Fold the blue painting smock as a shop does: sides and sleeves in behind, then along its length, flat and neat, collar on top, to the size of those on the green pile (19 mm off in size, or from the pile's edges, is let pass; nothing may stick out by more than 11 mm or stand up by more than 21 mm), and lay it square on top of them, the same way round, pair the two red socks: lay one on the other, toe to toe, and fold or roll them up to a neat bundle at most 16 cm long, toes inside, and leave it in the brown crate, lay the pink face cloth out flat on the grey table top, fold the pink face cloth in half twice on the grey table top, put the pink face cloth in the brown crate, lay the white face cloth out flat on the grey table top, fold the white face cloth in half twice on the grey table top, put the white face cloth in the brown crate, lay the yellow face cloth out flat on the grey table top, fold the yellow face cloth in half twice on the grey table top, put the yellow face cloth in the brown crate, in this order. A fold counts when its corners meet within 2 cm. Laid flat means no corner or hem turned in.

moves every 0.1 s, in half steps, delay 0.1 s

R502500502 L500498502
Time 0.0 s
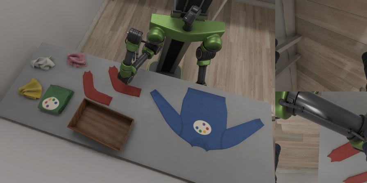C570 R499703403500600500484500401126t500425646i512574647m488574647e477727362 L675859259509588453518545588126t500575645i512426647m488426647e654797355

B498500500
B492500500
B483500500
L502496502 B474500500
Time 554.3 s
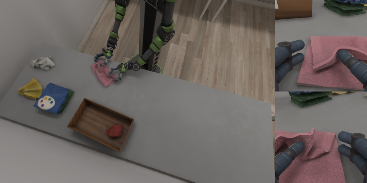C570 R410754411425524439437500578052t500465645i512534646m488534646e469681513 L445754373425524439437500578051t500535645i512466646m488466646e550681426

hold
hold
hold
R502498500
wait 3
R507500505 L507498505500500498500
R514500511502500498500 L512500510502500498500
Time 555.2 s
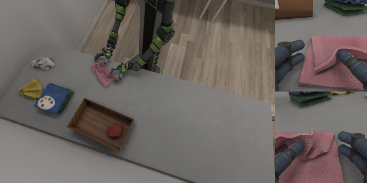C570 R409754411425524439437500578052t500465645i512534646m488534646e469681513 L445754373425524439437500578051t500535645i512466646m488466646e550681426

R518500515 L518500513503500496500
R519498518503500496500 L520500516
R519498518 L518498515503500496500
R520498516503500496500 L518500515
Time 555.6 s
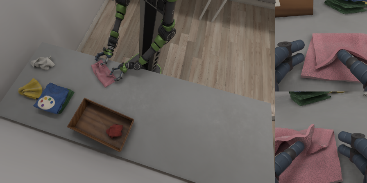C570 R412755413425526439437500578052t500465645i512534646m488534646e470680516 L447754375425526439437500578051t500535645i512466646m488466646e553680428

R520498516503500494500 L518498515505500495500
R520494516505500493500 L518494513505500493500
R520492514505500493500 L518492513505500493500
R520492516507500493500 L516490513507500493500
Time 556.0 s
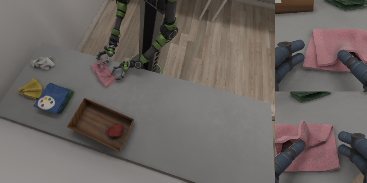C570 R415754416426530440437500578052t500465645i512534646m488534646e472679521 L451754377426530440437500578051t500535645i512466646m488466646e557679430

R520490516508500491500 L516490513508500491500
R520488516508500491500 L514488513508500491500
R516482511508500487500 L512482510510500488500
R511476508513500484500 L509474508513500484500
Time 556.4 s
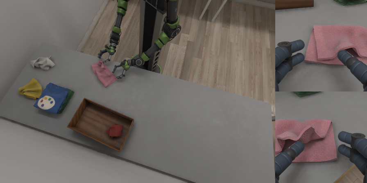C570 R419753418427536442437500578052t500465645i512534646m488534646e473677526 L453753380428536441437500578051t500535645i512466646m488466646e561677433

R507470505513500482500 L508470503513500482500
R505468505513500482500 L506470503513500482500
R505470505513500482500 L506472503513500484500
R505468505515500482500 L505468505515500482500
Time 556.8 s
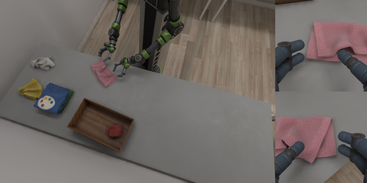C570 R421748420432548444437500578052t500465645i512534646m488534646e475675531 L455748381432548445437500578051t500535645i512466646m488466646e566675436

R505466507518500481500 L506466503516500480500
R503476507513502484500 L506474503513500484500
R501488506 L504486501
R500498502503502496500
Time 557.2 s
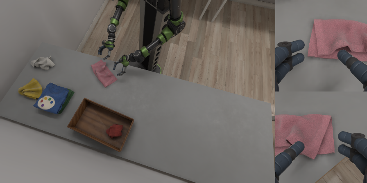C570 R422743421438560449437500578052t500465645i512534646m488534646e478674534 L456743381437560450437500578051t500535645i512466646m488466646e568674438

hold
R500500500
hold
Rt500503500i500498500m500498500 L500500500500500498500t500498500i500502500m500502500
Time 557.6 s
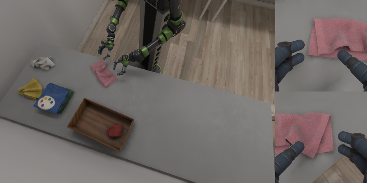C570 R422743421438561451438500578052t500465645i512534646m488534646e478674534 L456743381438561450437500578051t500535645i512466646m488466646e568674438

R499498494504502490500t500511500i500489500m500489500 L492500499508498491500t500489500i500511500m500511500
R498498486510508477500t500512500i500488500m500488500 L483498495517496483500t500488500i500512500m500512500
R496498479514512466500t500512500i500488500m500488500 L475498490524494476500t500488500i500512500m500512500
R494500477517514462500t500511500i500488500m500488500 L472498487529494473500t500489500i500512500m500512500
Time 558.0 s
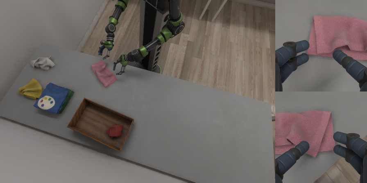C570 R422743419443568454440503580034t500474646i512525646m488525647e478675533 L454743381443568454436499577033t500525645i512475647m488475647e567675437

R492500476517514462500t500505498i500497499m500496499 L472500487529492473500t500495499i500504499m500504499
R494500479517514462500t500502500i500499500m500499500 L472500487529492473500t500499500i500501500m500501500
R496500479517514462500t500503499i500498499m500498499 L474500487529492473500t500498499i500502499m500502499
R496498479517514462500t500512497i500491498m500491498 L473500489529494473500t500489497i500509498m500509498
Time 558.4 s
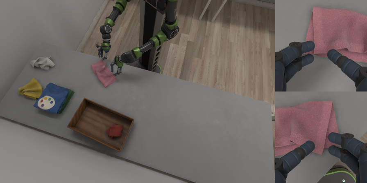C570 R421743415459585468449508586021t500481645i512519646m488519646e474678522 L449743379460585467432496573020t500519645i512481646m488481646e555680429

R496506479518514465500t500503501i500496501m500496501 L475508490527494472500t500497501i500504501m500504501
R494518479518516467500t500500501i500500501m500500501 L475518490525492472500t500494498i500505499m500505499
R494528479520516469500t500507497i500494498m500494498 L476526488525492472500t500504502i500498501m500498501
R494530479520518469500t500497500i500500501m500501500 L475528490525492472500
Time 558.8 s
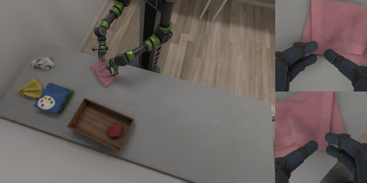C570 R420746412474594479458508590012t500486645i512515646m488515646e471680514 L445746377474594479429496570009t500513644i512487646m488487646e546681424

R496530479520518469500t500497501i500500501 L477530490525494472500m500498501
R496530479520518469500 L477530490523494472500
R496530485517512474500 L483530493520496477500
R497528491511506482500 L490528496513496484500
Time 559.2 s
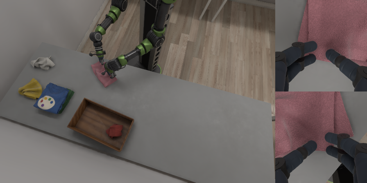C570 R419752408491599494469503595013t500484645i512514647m488515646e464682503 L441752375492599493425498567014t500516645i512485646m488485646e532682415

R500528498508502487500 L498528500510498490500
R502528500506500491500 L500526502508500491500
R502524500505500495500 L500522500
R500518500 L500520500
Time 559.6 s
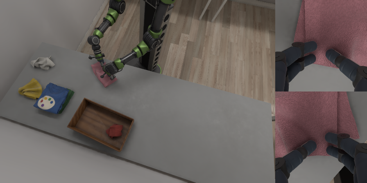C570 R419757408499600499471501596014t500484645i512514647m488515646e460682496 L440757375499600500425500566014t500516645i512485646m488485647e525681410

R500512500 L500512500
hold
R502502502
Ri500501500
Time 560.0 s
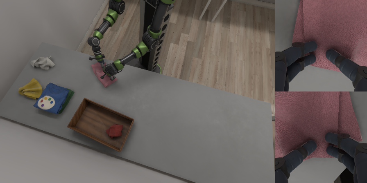C570 R419759408500600500471500596014t500484645i512514647m488515646e459682495 L440759375499600500425500566014t500516645i512485646m488485646e524681409

Rm500500501 Li500500501
hold
R497502504500496500500i500501500 L504502501500502500500
R495502507500490500500 L506502499500506500500
R490502510500486500500 L509502497500508500500i500499500
R490502512500484500500 L511502496500510500500
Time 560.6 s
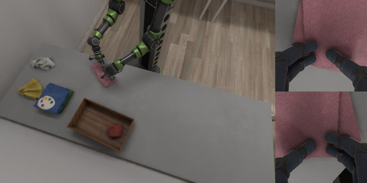C570 R419759408500600500468500595013t500484646i512514646m488514647e459682495 L441759375499600500426500567013t500516645i512486647m488486646e524681409

R490502512500484500500i500502501 L513502496500510500500
R490500512500484500500m500503501 L513502498500510500500m500498501
R490500512500484500500t500501500i500503501 L513502498498510498500
R489502514500484500500m500504501 L513502498498510498500i500497501m500497501
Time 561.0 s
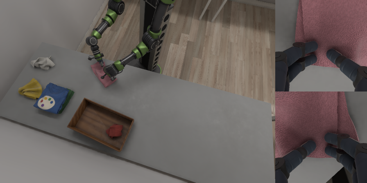C570 R417759409500600500460500592013t500483646i512514646m488512646e458682494 L442759374499600500430499571014t500517646i512486646m488487646e524681409

R487502514500484500500i500503501m500505501 L513502496500510500500t500498500
R487502514500484502500i500503501 L513502496500510500500
R490502512500482502500 L513502496500510500500i500496501m500496501
R490502512500482500500i500504501 L513502496498510498500
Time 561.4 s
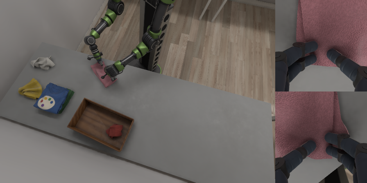C570 R415759411500600499451501587014t500483646i512514646m488515646e457682493 L443759374499600500434499575014t500518646i512486646m488486646e524681409

R490502512500484500500t500502499m500503501 L513502496500510498500t500497499
R488502512502484500500 L513502496500510498500m500497501
Ri500503501 Li500497501
R495500507i500499500
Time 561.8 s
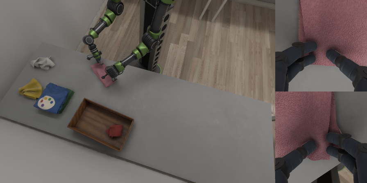C570 R413759413500600499442501582015t500484645i512517647m488515646e456682492 L445759373500600500439500579014t500516646i512485646m488485646e523681408

R499500504500498500500i500498500 Lm500498501
hold
Rm500503501
R502500502t500501500 Li500496502
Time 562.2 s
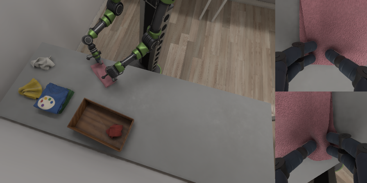C570 R412759414500600500440501580014t500484645i512516647m488515646e456682492 L445759373500600500440500580013t500515645i512485646m488484647e523681408

R502494502 L504496501
R502486502 L504488501
R502480502 L504482501t500501500m500499501
R502476502500500502500m500500501 L504476501498500502500i500498500
R507470507492498511500t500499500m500498499 L509470506492500511500i500501499m500501499
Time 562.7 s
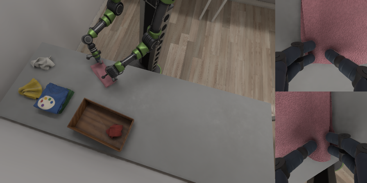C570 R412757414500600500440500580014t500485645i512516647m488517647e456682492 L446757373500600500440500580015t500515645i512482648m488483647e524681408

R514462513484496522500 L516462511484498522500i500503499m500502499
R521456518479496529500m500498499 L522456514479496529500i500503499
R523452520476496532500 L526452517476496532500
R523454522474496532500 L526452517474496532500
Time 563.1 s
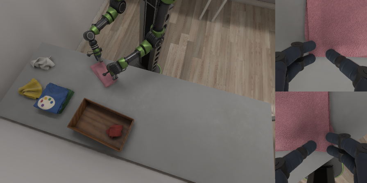C570 R414751415490599492439500579014t500484645i512516647m488515647e463682500 L447751374490599492439500579015t500516645i512484647m488484647e533682415

R521456520474496532500 L524456514474496532500
R514468515482498523500 L517468509482498523500
R507482507
hold
